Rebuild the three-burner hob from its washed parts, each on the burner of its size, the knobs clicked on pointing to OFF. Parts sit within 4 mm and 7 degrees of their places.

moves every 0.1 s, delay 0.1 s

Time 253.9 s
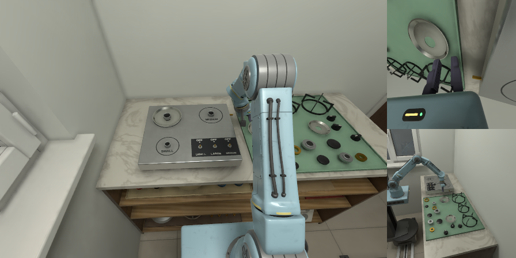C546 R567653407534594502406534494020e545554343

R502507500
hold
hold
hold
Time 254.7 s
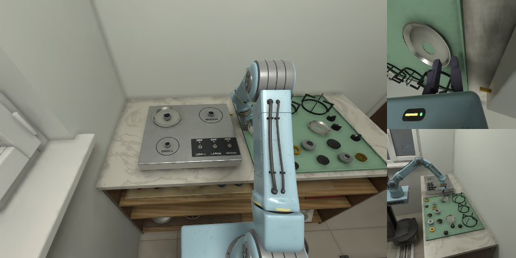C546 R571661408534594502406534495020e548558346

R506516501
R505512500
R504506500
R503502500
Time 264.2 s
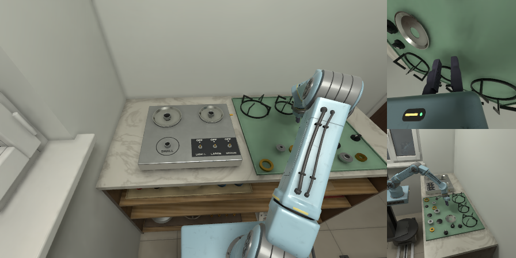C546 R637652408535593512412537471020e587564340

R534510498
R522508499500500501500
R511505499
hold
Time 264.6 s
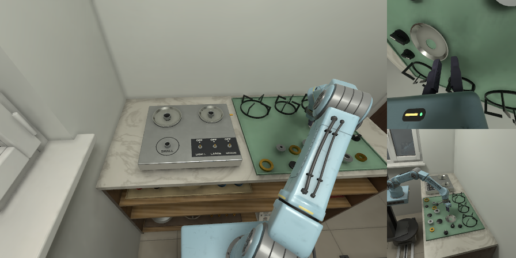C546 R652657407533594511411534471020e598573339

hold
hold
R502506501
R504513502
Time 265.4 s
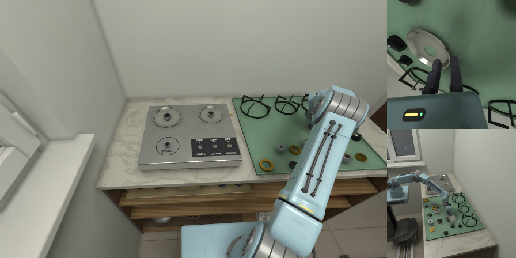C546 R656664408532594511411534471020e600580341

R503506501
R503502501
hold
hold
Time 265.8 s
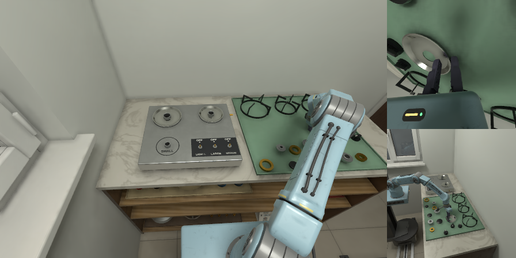C546 R657667409533594511411534471020e601583342

R500500500500500500480
hold
hold
hold
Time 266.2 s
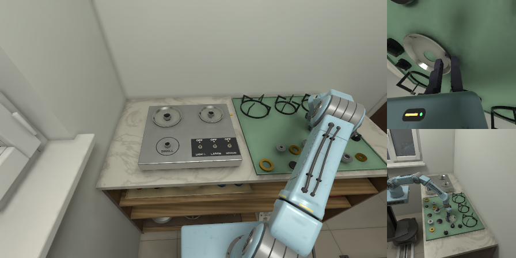C546 R658667409533594511411534471012e602583342

R500501500
hold
hold
hold
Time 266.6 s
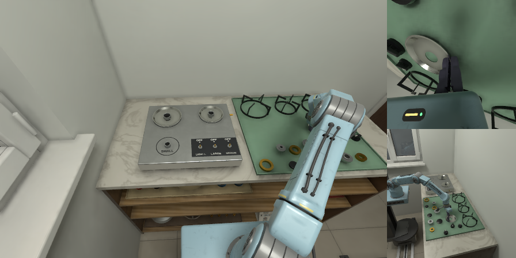C546 R658667409533594511411535471002e602583342

R499499500501500496500
R499497500503500490500
R499495500504500487500
R500494500504500486500
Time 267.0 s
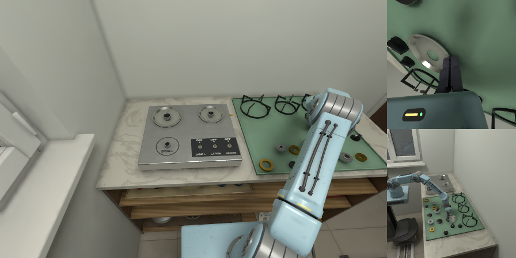C546 R658666409541590513414543473001e598580343

R500491500504500486500
R498487500504499487500
R489484497502499492500
R477482494501499497500
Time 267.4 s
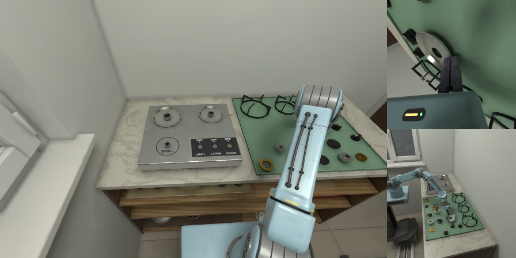C546 R657663409558579519425561475000e585575348

R464483491500497499500
R454485488500495500500
R450487487500495500500
R450489487499495500500
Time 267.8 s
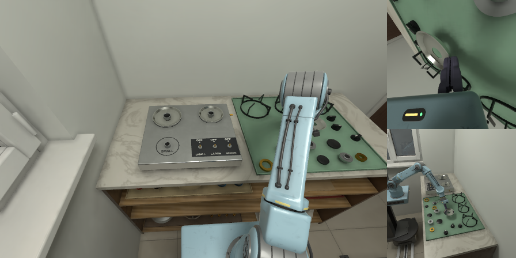C546 R643655405559578523427563473000e570564347

R449491488499494500500
R449492487500494500500
R449492487500494500500
R449493487500494500500
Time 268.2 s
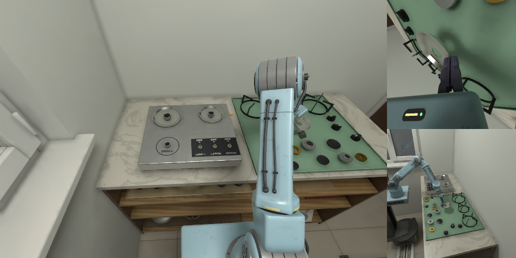C546 R620651399557578528430563466000e549555344

R449493487500494500500
R449493487499494500500
R449494487499493500500
R449494488500493500500
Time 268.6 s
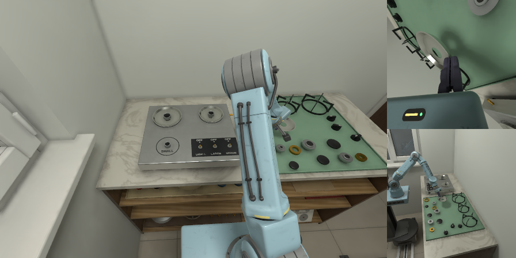C546 R595648393553578533434563459000e524549335

R448494487500494500500
R448494487500494500500
R449494488500493500500
R450495488500493500500
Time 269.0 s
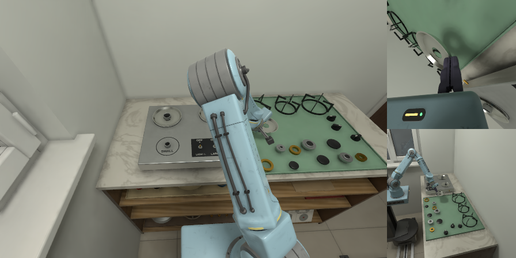C546 R572645387550578539439563453000e507546324

R450495487500494500500
R448495487500494500500
R448496487500493500500
R448496488500493500500
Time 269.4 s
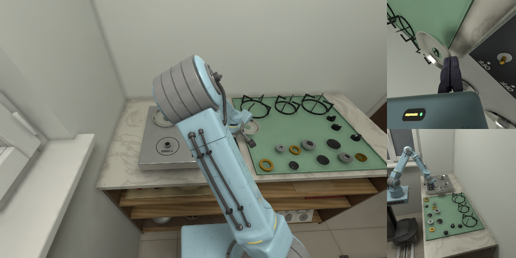C546 R552643382546578543443563447000e497544313

R449496488500494500500e486493470
R449496487500493500500
R449496487500493500500
R448497487499493500500
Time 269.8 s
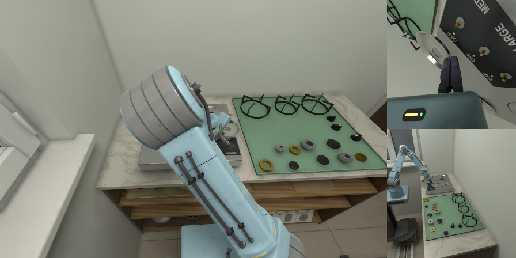C546 R526641375541578548450563441000e489541296

R448497488500494500500
R448496488500494500500
R447497487500493500500
R448498487500493500500
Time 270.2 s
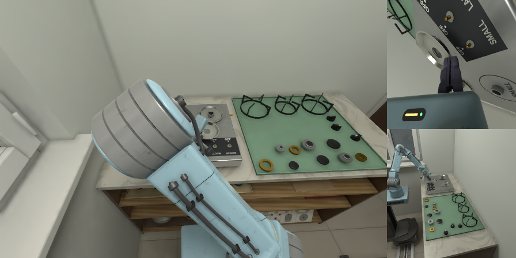C546 R506640370537578551455563437000e486540289

R449498487500494500500
R448498488500494500500
R450499488500495500500
R454501489500495500500
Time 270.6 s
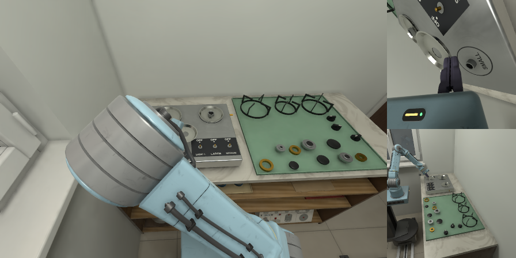C546 R483638364531578555461563433000e483541282

R465502491
R478503495500499500500
R489502498500499500500
hold
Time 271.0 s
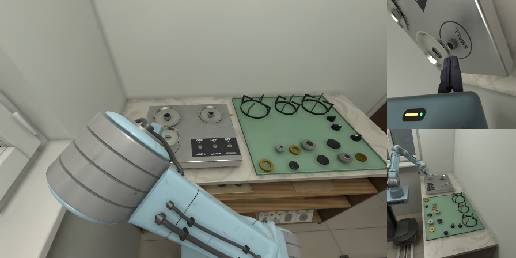C546 R467639360529578556464563431000e479544279

R500500500
hold
R500501500
R501508498500500501500
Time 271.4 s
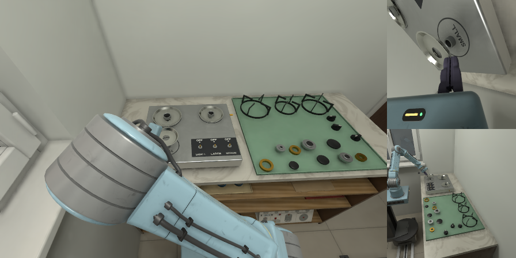C546 R466640360529578556465563431000e478544279

R501516497499500503500
R500519498
R500518500
R500514500
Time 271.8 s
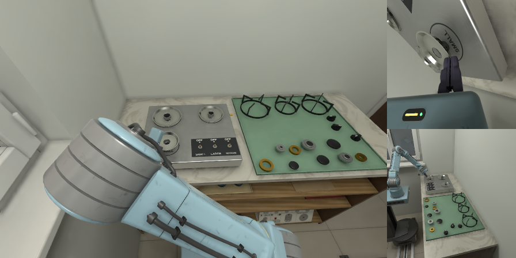C546 R466647360526579555463561430000e475548280

R501512500
R500510499
R499509499
R499505499
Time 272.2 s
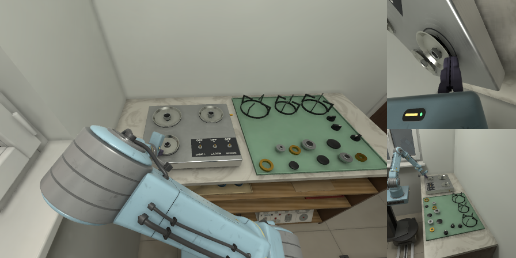C546 R466651359527579555463561430000e472550280

hold
hold
R500500499500500500510
hold
hold
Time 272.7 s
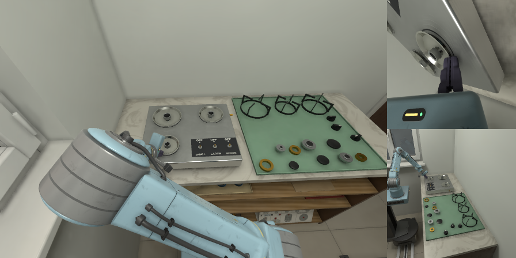C546 R466652359527579556463562430001e471551280

hold
R500499499
R497497495
R497494492
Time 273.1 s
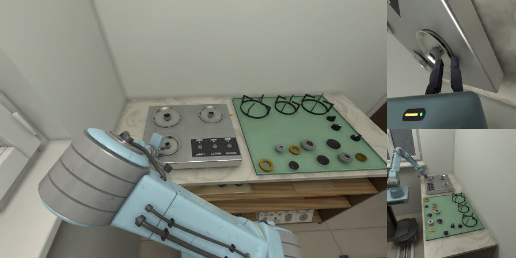C546 R466652359527579556463562430016e472551280

R508489496499501500500
R523485502498503501540
R538487506497507502540
R547490507496510502540
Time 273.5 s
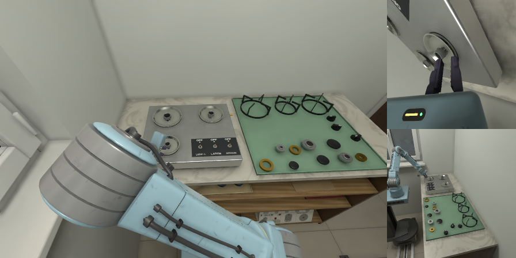C546 R470648358527580554461560430017e476546279

R552493508495511503540
R553494508495511503533
R553495508495512503500
R551497508495513504500
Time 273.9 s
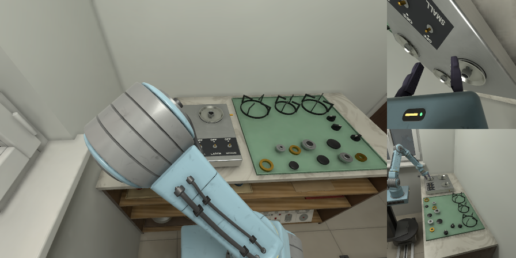C546 R492644361531584544448554434066e488539288

R552498508495513504500
R552498507496512504500
R551499507496512505500
R552499508496513505500
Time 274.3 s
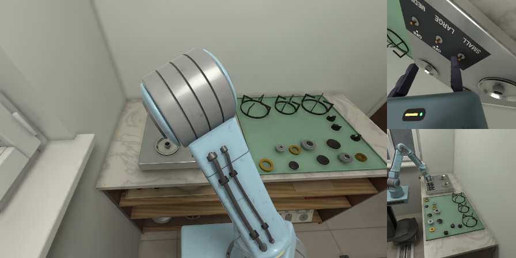C546 R515643365533589531433546441070e501534298

R552499509496513505500
R551500508496512505500
R551501507497512505500
R552501508497513505500
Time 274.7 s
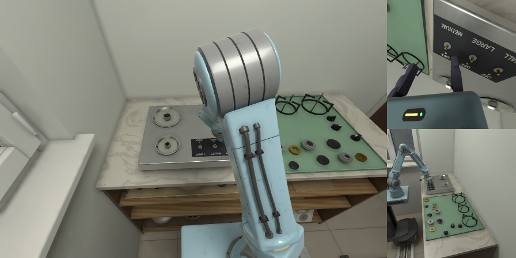C546 R538643368531593520420537453070e517532308

R551500508497513506500
R551501508497512506500
R551502508498512506500
R550503508498513506500
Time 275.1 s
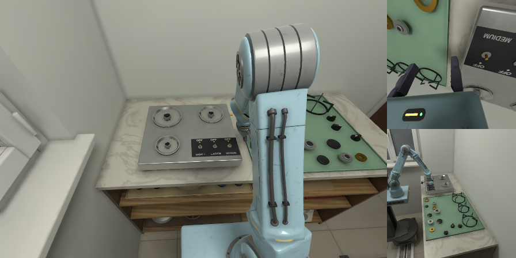C546 R561643372525596510409527468071e533532316

R551503508499513506500e532509516
R551503508499512506500
R550503508499512506500
R551504508499512506500
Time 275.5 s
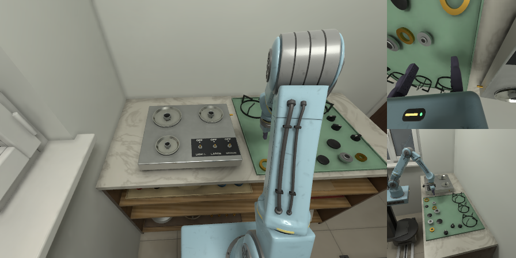C546 R583644375517598503403518486070e549536323

R551505508500512506500
R551505508500512505500
R550506508500511505500
R550508508501511505500
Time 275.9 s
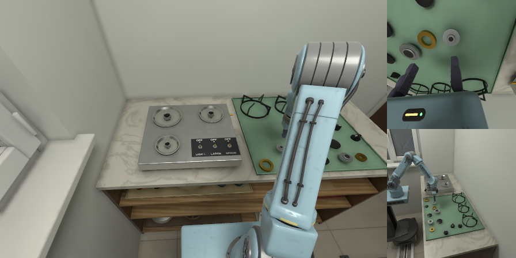C546 R606646379509600500400509504070e565543329

R548510507501510505500
R543512506501508504500
R531513505501506503500
R519512503
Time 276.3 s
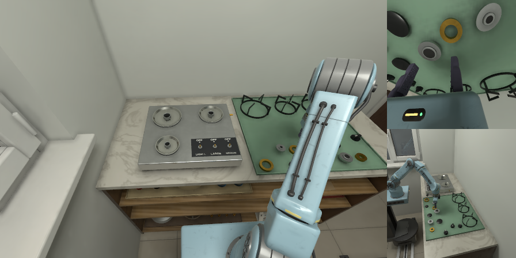C546 R627651382501600500402501518070e581553333

R508507501
hold
hold
hold
